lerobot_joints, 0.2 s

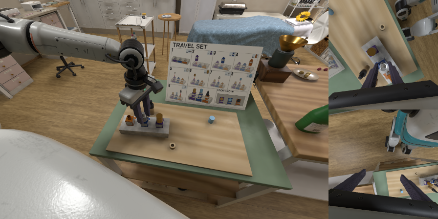R joints -8 136 44 118 -36 90 -130, 298 -224 348, 0 0 -100, 0 100 0, 128. L joints 111 58 -117 119 -85 77 -37, 396 260 95, 0 0 -100, -100 7 0, 36. Torso joints 319. Base. Head 27 48. Camera 140 36 507, 60 30 -74, 45 -89 0
{"right_j1.pos": -7.8, "right_j2.pos": 136.1, "right_j3.pos": 43.6, "right_j4.pos": 118.2, "right_j5.pos": -36.3, "right_j6.pos": 89.5, "right_j7.pos": -130.0, "right_grip.pos": 100, "left_j1.pos": 111.1, "left_j2.pos": 58.0, "left_j3.pos": -117.2, "left_j4.pos": 118.5, "left_j5.pos": -84.5, "left_j6.pos": 76.9, "left_j7.pos": -37.0, "left_grip.pos": 28, "t1.pos": 319.4, "forward.pos": 0.0, "left.pos": 0.0, "turn_left.pos": 0.0, "pan.pos": 27.0, "tilt.pos": 48.1}

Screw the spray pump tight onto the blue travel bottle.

{"right_j1.pos": -7.8, "right_j2.pos": 136.1, "right_j3.pos": 43.6, "right_j4.pos": 118.2, "right_j5.pos": -36.2, "right_j6.pos": 89.6, "right_j7.pos": -130.0, "right_grip.pos": 100, "left_j1.pos": 111.3, "left_j2.pos": 58.0, "left_j3.pos": -117.4, "left_j4.pos": 118.5, "left_j5.pos": -84.3, "left_j6.pos": 76.9, "left_j7.pos": -8.5, "left_grip.pos": 28, "t1.pos": 318.7, "forward.pos": -0.1, "left.pos": 0.0, "turn_left.pos": 0.0, "pan.pos": 26.9, "tilt.pos": 48.1}
